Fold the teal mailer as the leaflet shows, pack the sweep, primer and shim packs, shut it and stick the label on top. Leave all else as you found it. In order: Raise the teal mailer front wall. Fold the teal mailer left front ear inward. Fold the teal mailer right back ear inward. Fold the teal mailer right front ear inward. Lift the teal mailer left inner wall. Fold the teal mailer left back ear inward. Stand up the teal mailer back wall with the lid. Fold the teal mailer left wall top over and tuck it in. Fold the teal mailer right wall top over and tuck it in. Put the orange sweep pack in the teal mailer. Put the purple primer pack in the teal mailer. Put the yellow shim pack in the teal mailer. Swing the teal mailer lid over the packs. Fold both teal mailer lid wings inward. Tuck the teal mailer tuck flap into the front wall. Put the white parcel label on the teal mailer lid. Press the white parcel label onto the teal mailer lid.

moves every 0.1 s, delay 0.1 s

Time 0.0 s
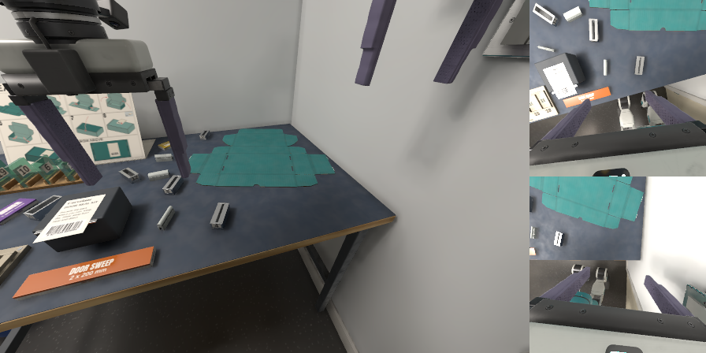C537 R553512325500600500599500514128e531474260 L449543306500600500599500514128e397489252 E492536

hold
R500498500 L500498500
R500494500e500494500 L500494500e500494500
R500488500e499487500 L500488500e500487500
R500482500e499482500 L500482500e500482500
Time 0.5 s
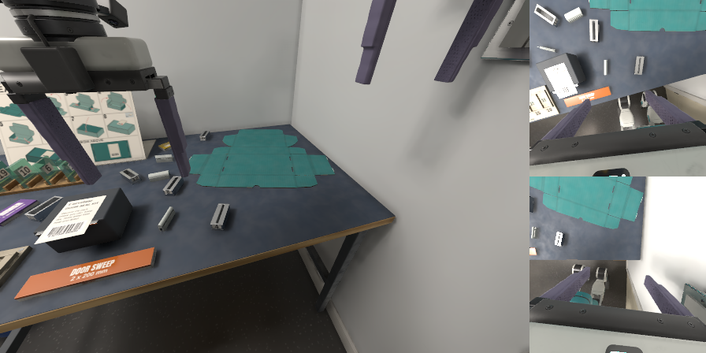C537 R553512325500600500599500514128e531474260 L449543306500600500599500514128e397489252 E492536

R500478500e501480500 L500478500e500480500
R500474500e503479501 L500474500e501478500
R500476500e502479501 L500476500e501479500
R500480500e500480500 L500480500e500480500
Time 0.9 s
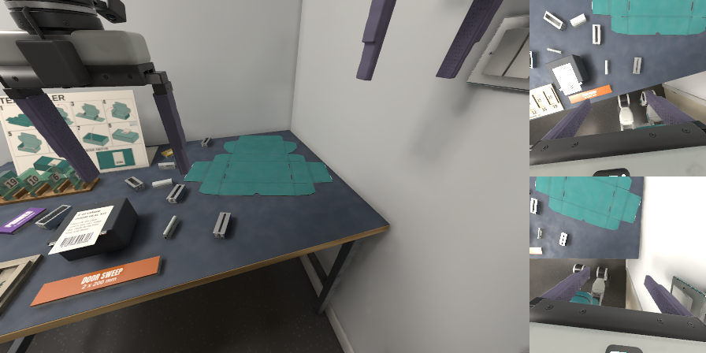C537 R553510325500600500599500515128e532474260 L449541306500600500599500514128e398489252 E492536

R500481500e499480500 L500482500e500480500
R500480500e500480500 L500481500e500480500
R500480500e500480500 L500479500e500480500
R500480500e500480500 L500479500e500480500
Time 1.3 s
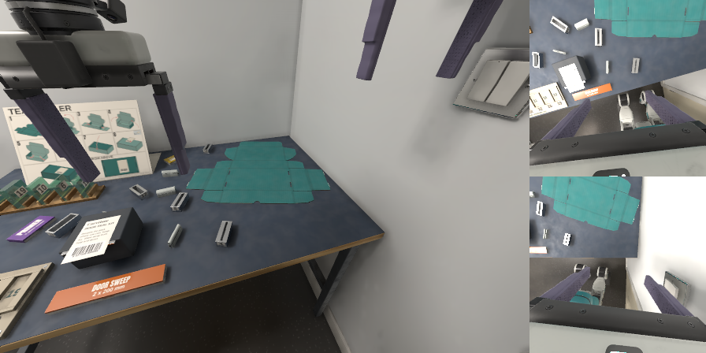C537 R553510325500600500599500514128e532474260 L449541306500600500599500514128e398489252 E492536

R500480500e500480500 L500480500e500480500
R500481500e500480500 L500481500e500480500
R500481500e500480500 L500481500e500480500
R500481500e500480500 L500481500e500480500
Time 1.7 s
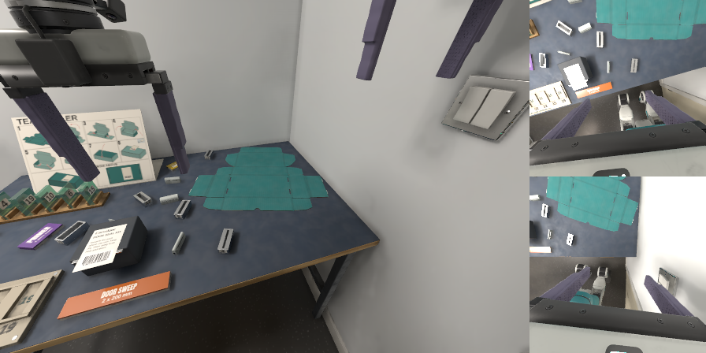C537 R553510325500600500599500514128e532474260 L449541306500600500599500514128e398489252 E492536

R500480500e500480500 L500480500e500480500
R500480500e500480500 L500480500e500480500
R500481500e499480500 L500481500e499480500
R500485500e497480498 L500485500e498481500
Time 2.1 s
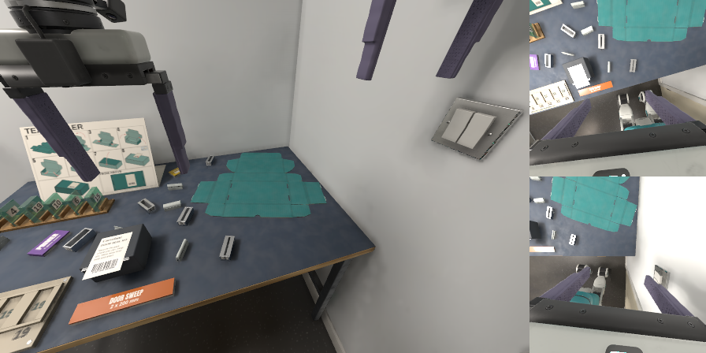C537 R553510325500600500599500514128e532474260 L449542306500600500599500514128e398489252 E492536

R500491500e497485498 L500491500e498486500
hold
hold
hold
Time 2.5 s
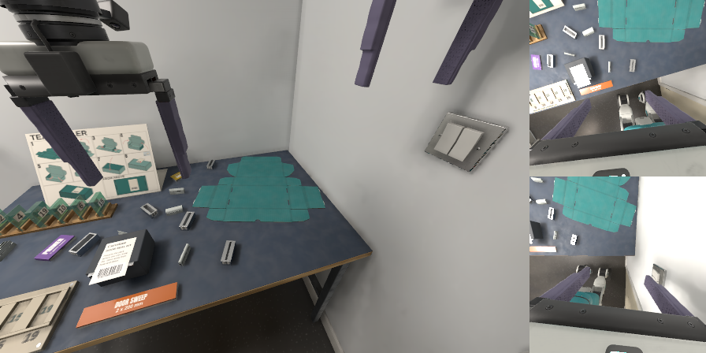C537 R553512325500600500599500514128e531474260 L449544306500600500599500514128e397489252 E492536

hold
hold
hold
Re507496496
Re513492493
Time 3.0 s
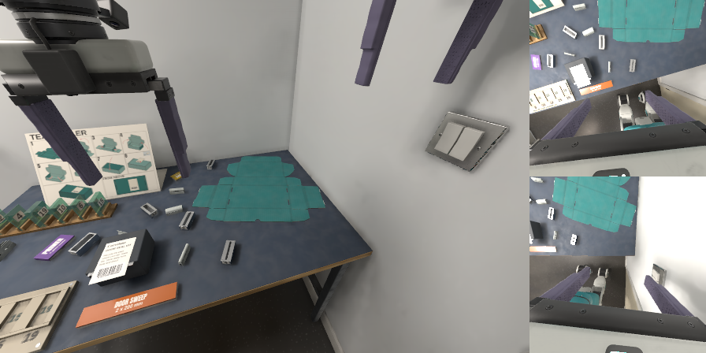C537 R553512325500600500599500515128e533473259 L449543306500600500599500514128e397489252 E492536

Re514491493
Re513493494
hold
hold
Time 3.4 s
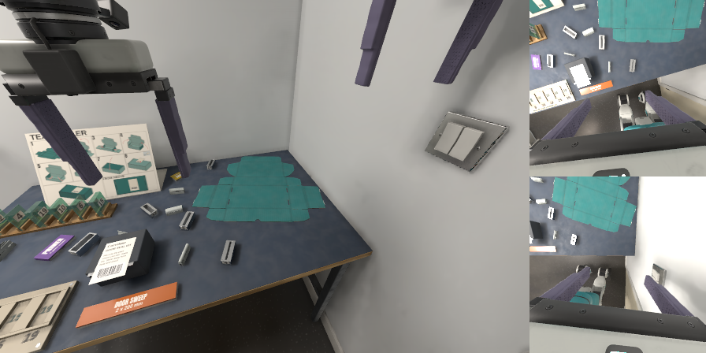C537 R553512325500600500599500515128e537471256 L449543306500600500599500514128e397489252 E492536

hold
B500500503
B500500511
B500500523
L499500499 B500500535
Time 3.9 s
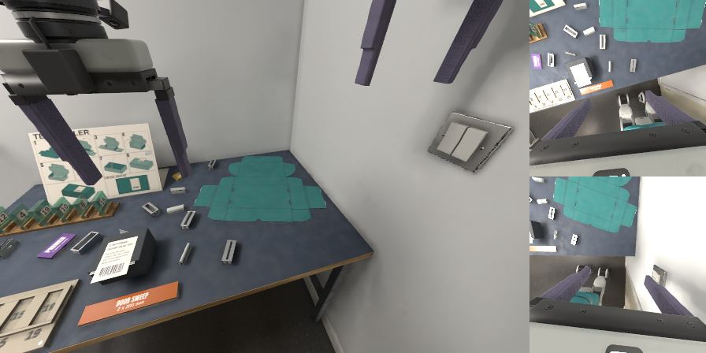C537 R553512325500600500599500514128e537471257 L449543306500600500599500514128e397489251 E492536

R498499500 B500500546
B500500555
R499500500 L499500500 B500500563
B500500569
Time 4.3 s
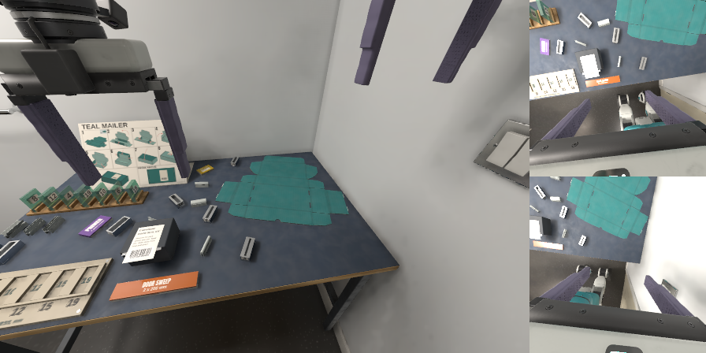C537 R552512325500600500599500514128e536471257 L448543305500600500599500514128e396489249 E492536

B500500573
B500500574
B500500574
R500500500 B500500572
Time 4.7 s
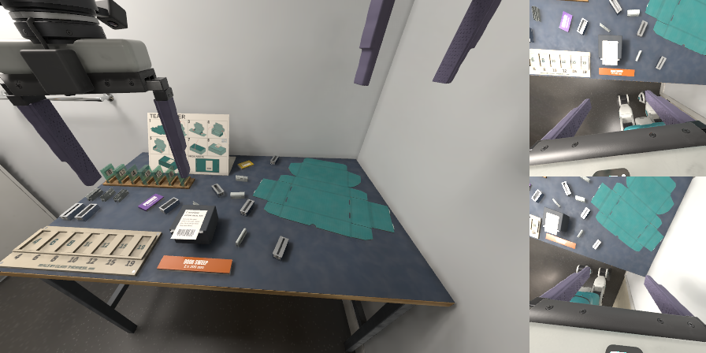C537 R552512325500600500599500514128e536471258 L448543305500600500599500514128e396489249 E492536

B500500568
B500500562
B500500554
B500500545
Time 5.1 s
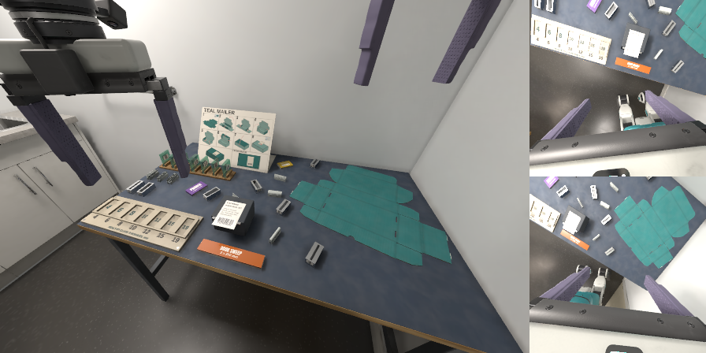C537 R552512325500600500599500514128e536471257 L448543305500600500599500514128e396489250 E492536

R501500500 B500500534
B500500523
L501500500 B500500511
R502500500 B505500502
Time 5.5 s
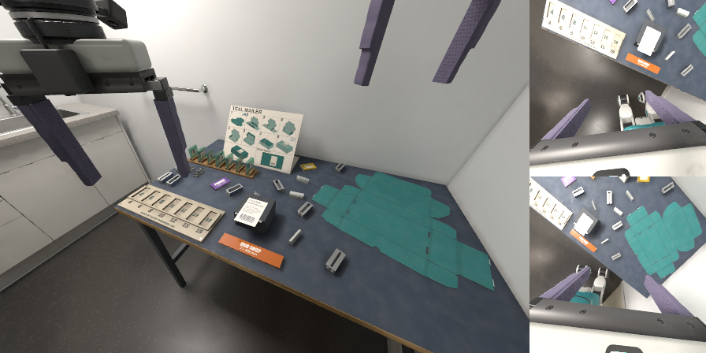C537 R552512325500600500599500514128e537471257 L448543305500600500599500514128e397489252 E492536

L501500501 B516500499
B531500500
B543500500
B552500500
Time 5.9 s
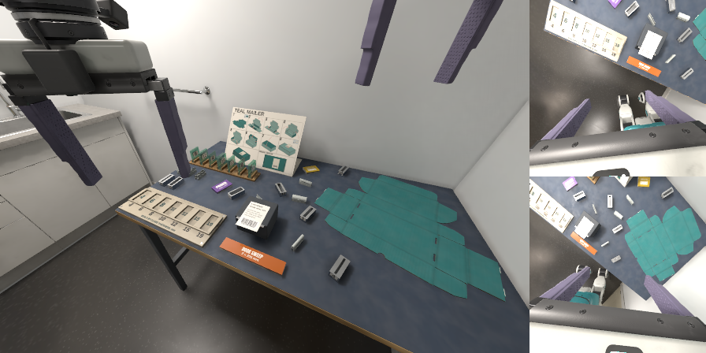C536 R553512325500600500599500514128e537471260 L448543306500600500599500514128e397489256 E492536

B557500500
R500500500 B558500500
L500500500 B555500500
B547500500
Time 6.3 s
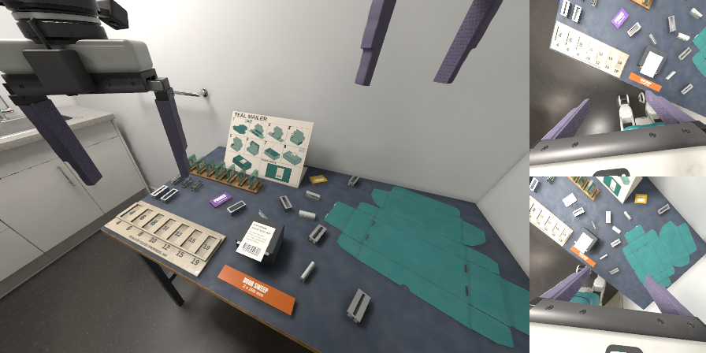C537 R553512325500600500599500514128e537471259 L448543306500600500599500514128e397489255 E492536

B537500500
B524500500
B510500500
B500500496
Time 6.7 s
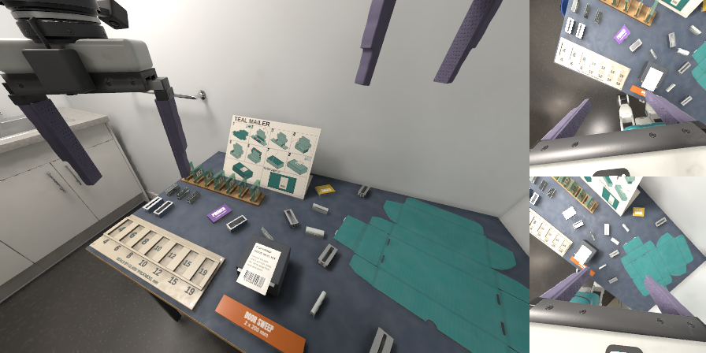C537 R553512325500600500599500514128e537471256 L449543305500600500599500514128e397489252 E492536

B498500487
B499500476
R501501501 L501501502 B500500466
B501500457
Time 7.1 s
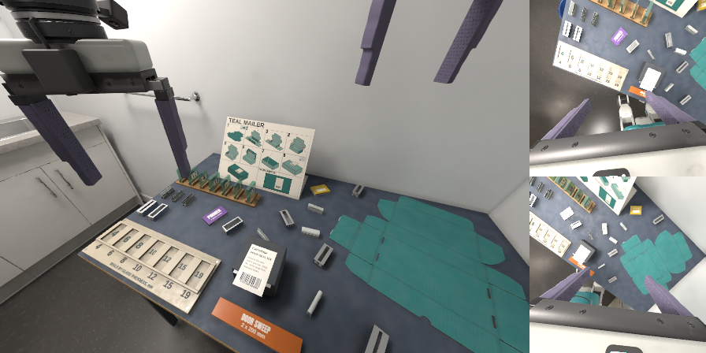C537 R553512325500600500599500514128e538471256 L449543306500600500599500514128e398489254 E492536

L501499500 B501500448
R501500500 L501499500 B501500441
B500500435
R501500500 B500500430
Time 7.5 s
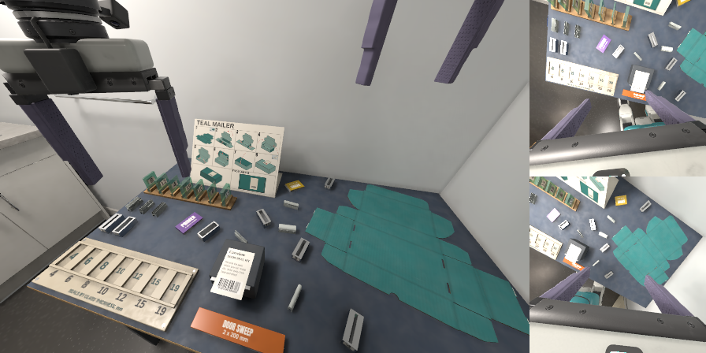C537 R553512325500600500599500514128e537471256 L449543306500600500599500514128e398489253 E492536

B500500426
L501500500 B500500424
B500500423
B500500423
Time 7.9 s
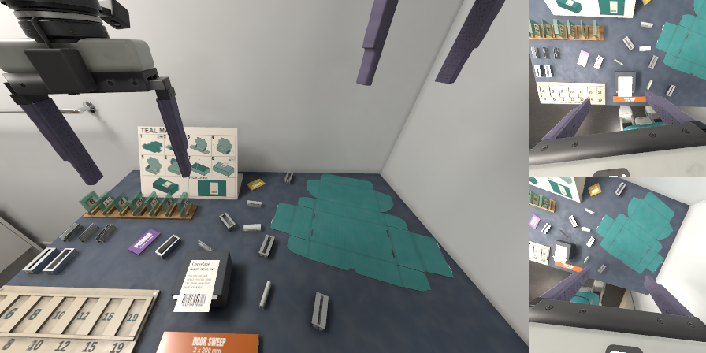C537 R553512325500600500599500514128e539471255 L449543306500600500599500514128e399489256 E492536

B500500424
B500500428
B500500432
B500500438
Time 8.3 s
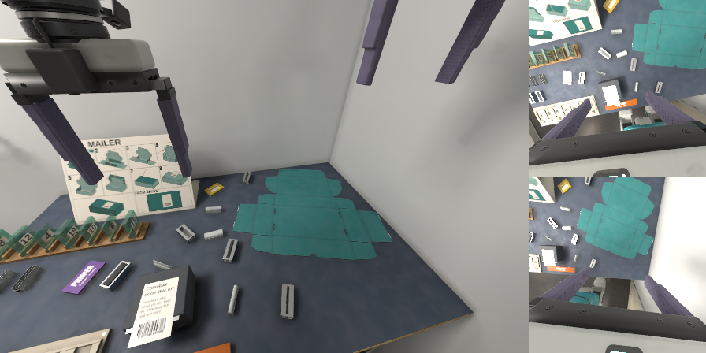C537 R553512325500600500599500514128e539471255 L449543306500600500599500514128e399489255 E492536

B500500445
L499500500 B500500453
B500500461
R499500500 B500500471
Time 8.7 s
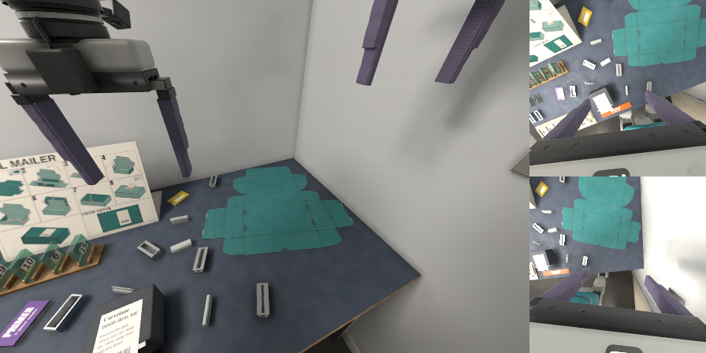C537 R553512325500600500599500514128e537471256 L449543306500600500599500514128e398489253 E492536

L499500499 B500500481
B500500491
R498500500 B504500498
L499500500 B512500500
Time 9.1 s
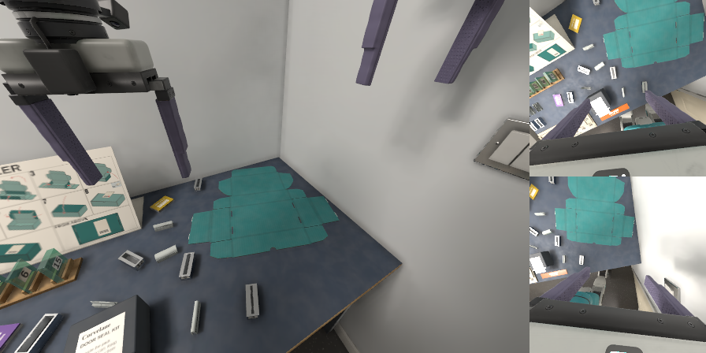C537 R553512325500600500599500514128e537471257 L449543306500600500599500514128e397489253 E492536

B516500500
B511500500
R501500500
hold
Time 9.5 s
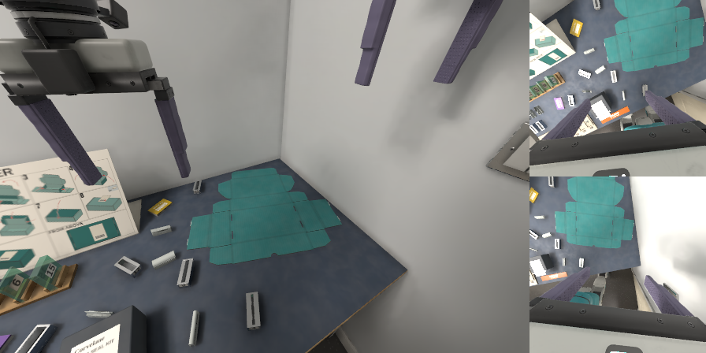C537 R552512325500600500599500514128e537471255 L449543305500600500599500514128e397489251 E492536

hold
hold
hold
hold
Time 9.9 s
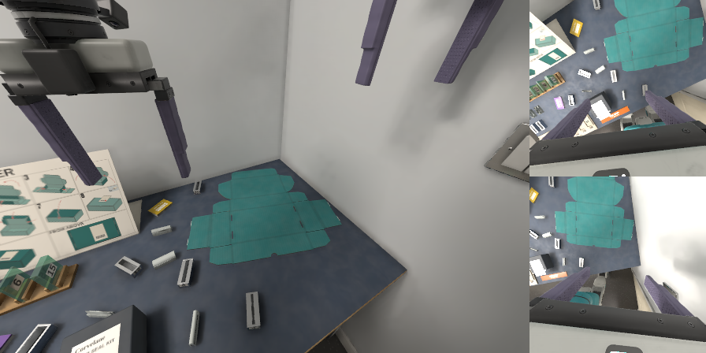C537 R553512325500600500599500514128e537471256 L449543306500600500599500514128e397489252 E492536

hold
hold
E501501
E514511
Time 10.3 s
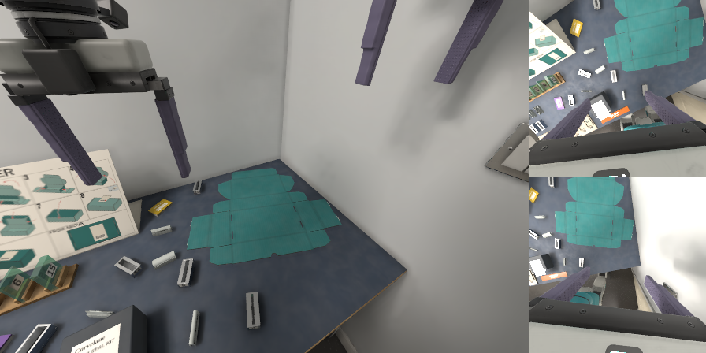C537 R553512325500600500599500514128e537471256 L449543306500600500599500514128e397489252 E492536

E540531
E565551
E575558
E561548
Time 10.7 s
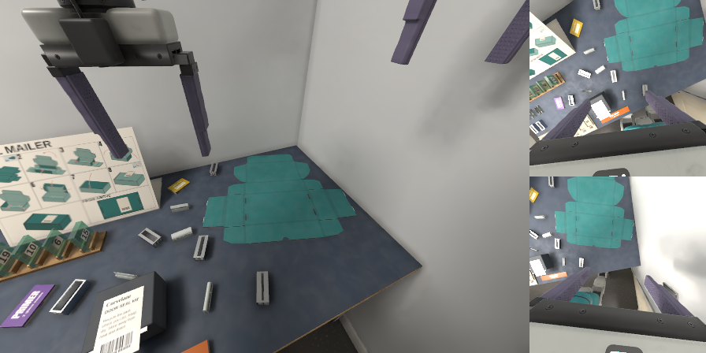C545 R570509315500600500600500496128e542467250 L464540315500600500600500496128e404486272 E502544

hold
hold
hold
hold
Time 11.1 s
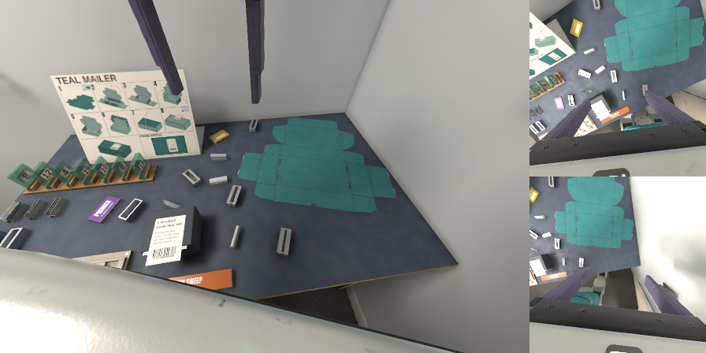C552 R583506304500600500598500480128e545465245 L479537321500600500598500480128e412483289 E512552

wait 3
R500499501
R502497505503501500500
R504493512507501501500e502501503
R506486520511502501500e503502506
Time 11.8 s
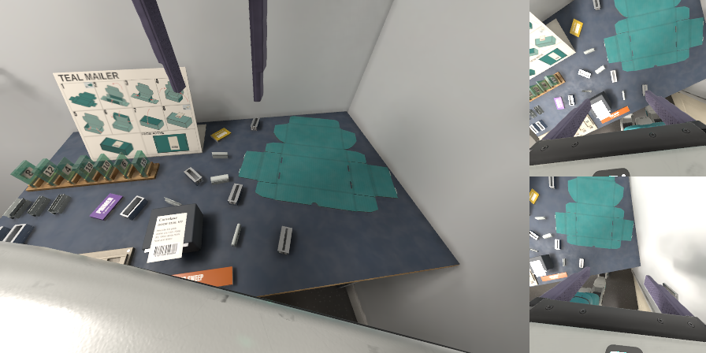C552 R584505305500600502598500479128e546465244 L479537321500600500598500480128e412483289 E512552

R509479529515502500500e505503507
R512472535518502499500e506503509
R512465538521502498500e506504510
R511457541523501497500e506505510
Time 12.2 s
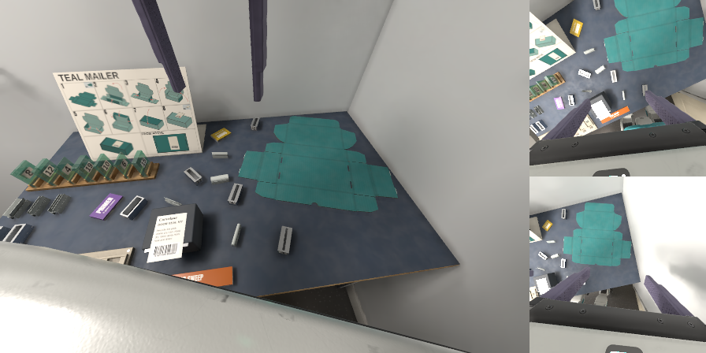C552 R588494319500596527597506477128e549467249 L479537321500600500598500479128e412483289 E512552

R508451542524499495500e507506511
R504449542524497493500e506506511
R497450541523496492500e505507511
R489453538520494491500e505507511
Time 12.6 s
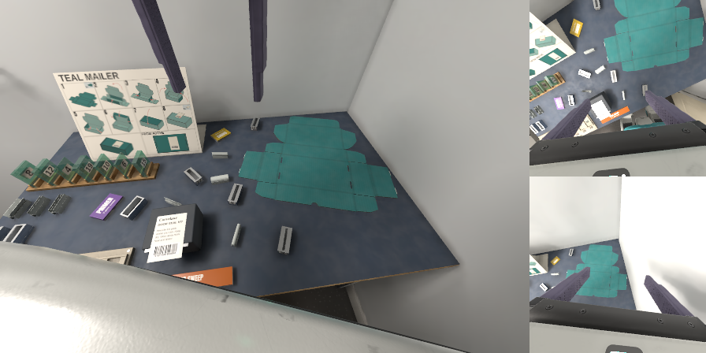C552 R591473337507581558598506481128e553469255 L479537321500600500598500480128e412483289 E512552

R482459535517492491500e504507510
R477468533514491491500e502506510
R474477530511491492500e502507509
R474485526508492493500e502506508
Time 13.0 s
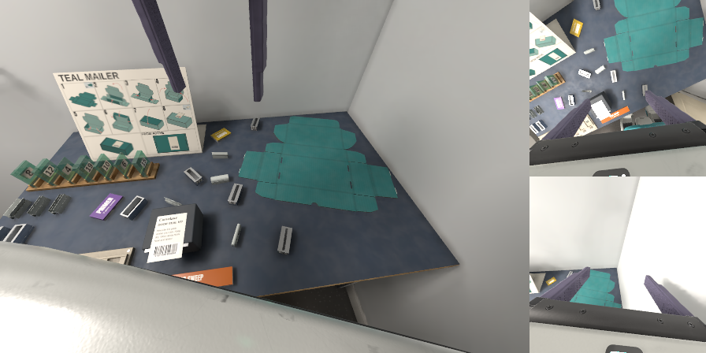C552 R582457352508564576600495493128e556472259 L479537321500600500598500479128e412483289 E512552

R476492521506493495500e501505506
R481496515504494497500e500504505
R487499510502495498500e500503504
R494500505e500501502
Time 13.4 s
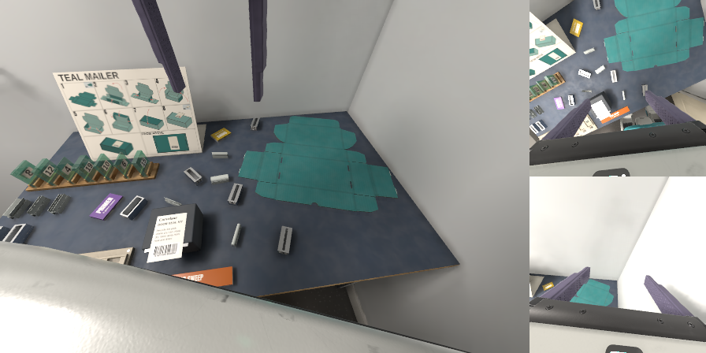C552 R573454360505558581599488503128e556474261 L479537321500600500598500480128e412483289 E512552

Re500501500
hold
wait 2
R501498502501500499500
R504493506504499496500
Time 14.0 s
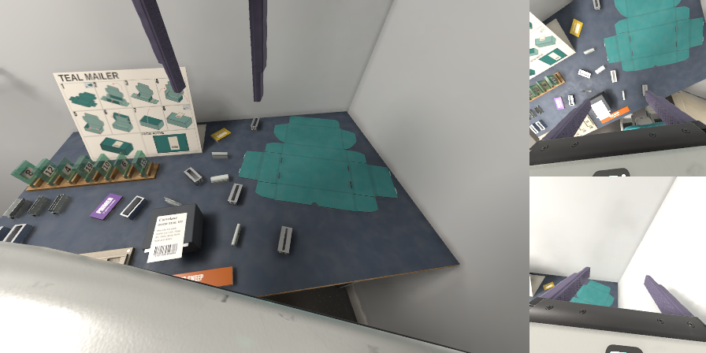C552 R572454361504558582599487504128e557474261 L479537321500600500598500480128e412483289 E512552

R509486511507498492500
R513479516510497487500
R518472520514497483500
R519465522516497479500e501506507
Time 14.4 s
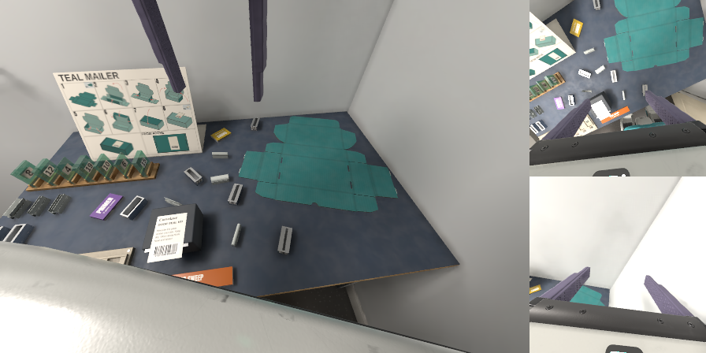C552 R576447366509546588596471505128e558475262 L479537321500600500598500480128e412483289 E512552

R519460522517498475500e506507508
R520457522518499472500e506508506
R517454519519500469500e505507507
R514454516518501468500e505508507
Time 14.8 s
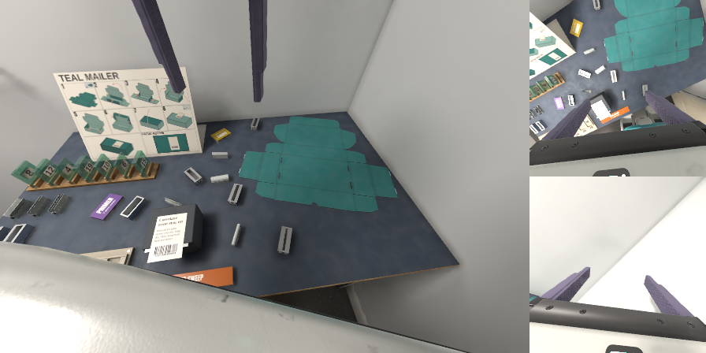C552 R585429376519516597577436495128e561477265 L479537321500600500598500480128e412483289 E512552

R511457513517503469500e505508508
R508461509516504470500e504508508
R505467507514505472500e504508507
R503472504512505475500e504507506
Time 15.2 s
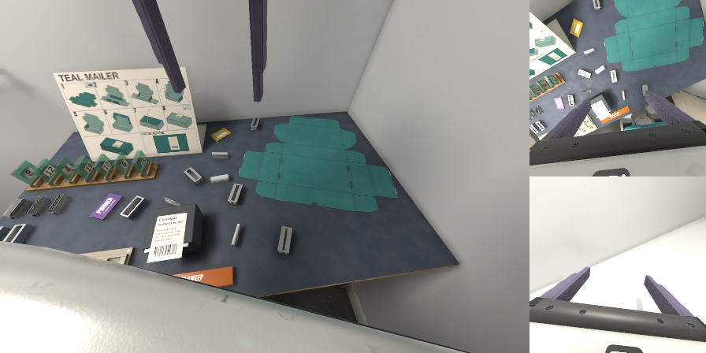C552 R589412380524482596539412474128e564480267 L479537321500600500598500480128e412483289 E512552

R501479502510505479500e504506506
R500485501508504485500e503505504
R499491501505503490500e502503503
R500495501502502494500e501501502
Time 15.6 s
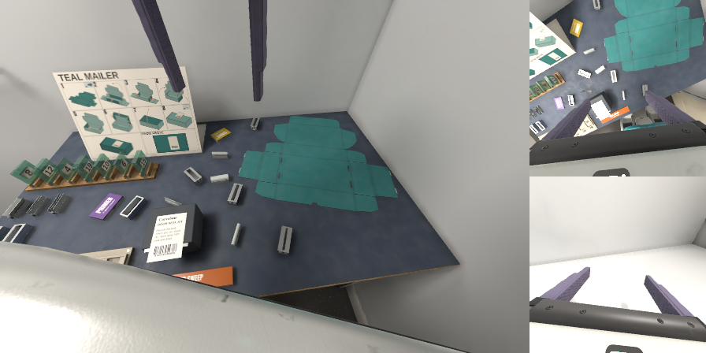C552 R590403381522463590511409460128e565482269 L479537321500600500598500480128e412483289 E512552

R500498500501501498500e501500501
hold
hold
hold
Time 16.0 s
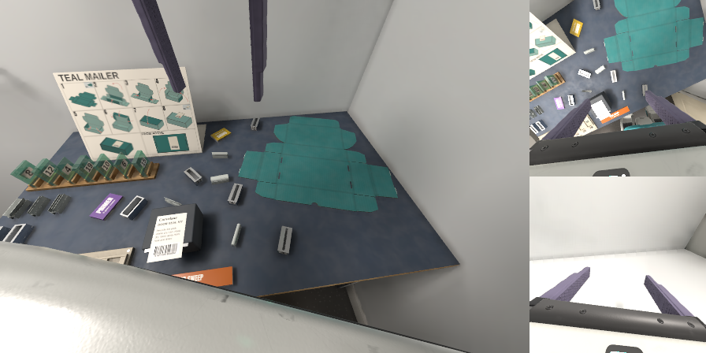C552 R590403381523461589507409459128e565482269 L479537321500600500598500480128e412483289 E512552

hold
R501498499501501498500
R504496499502503494500
R506494499502506490500
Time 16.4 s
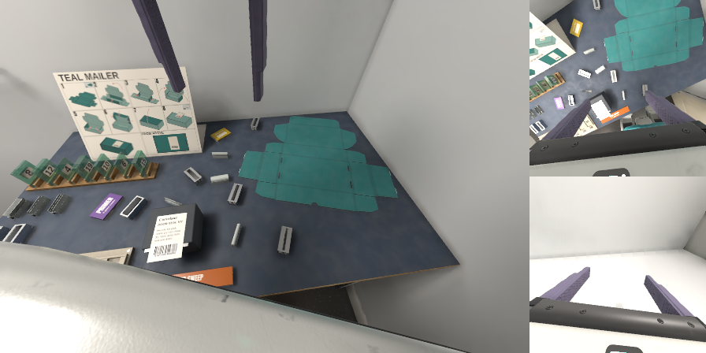C552 R590401381523459588503410457128e565483270 L479537321500600500598500480128e412483289 E512552

R508490496504510485500e503502502
R506486494505512480500e502508507
R503486495506515475500e503508507
R499485493507517470500e504509506
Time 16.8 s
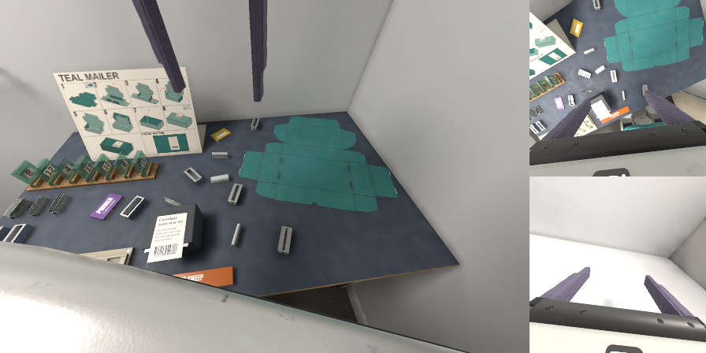C552 R593397379524448582474415454128e566484271 L479537321500600500598500479128e412483289 E512552

R492487493507519466500e505511507
R484488493508520463500
R474495496508521460500
R464502498509521457500
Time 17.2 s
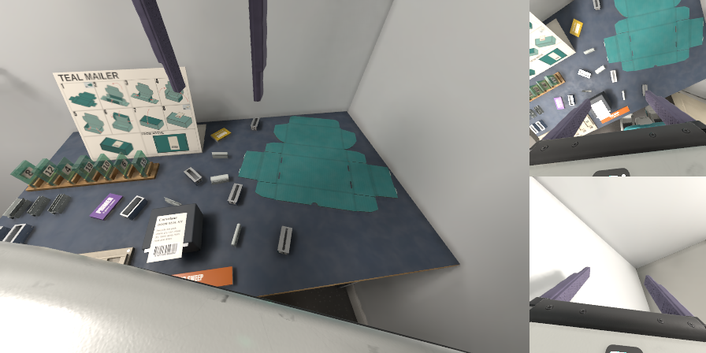C552 R586391376510427567417457465128e569490275 L479537321500600500598500480128e412483289 E512552

R455512502509520455500
R449523505509519454500e509514507
R444536508510516454500e510515507
R438551511511515450500e508517507
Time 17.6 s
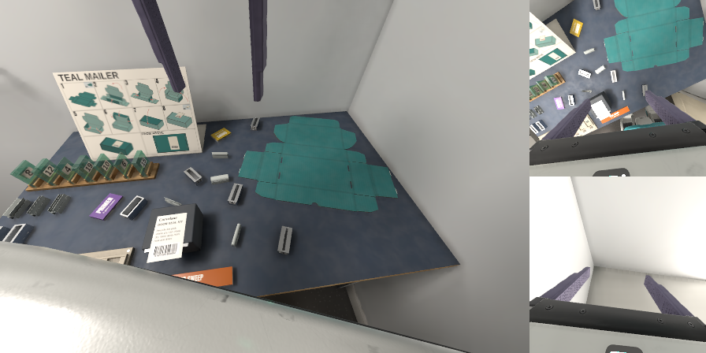C552 R568398377481422559402515487128e570495278 L479537321500600500598500480128e412483289 E512552

R443561512510511454500e507517507
R448567510509507457500e506516505
R454573507509504460500e506514505
R461574505508501464500e505513503
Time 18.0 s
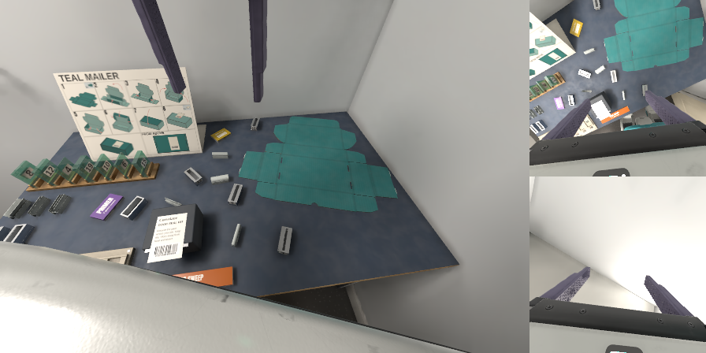C552 R540431383436445554441580511128e574505282 L479537321500600500598500480128e412483289 E512552

R469572503506499469500e505512503
R476566500505497473500e503510502
R483558498504497477500e503509502
R488546497503497482500e503507501
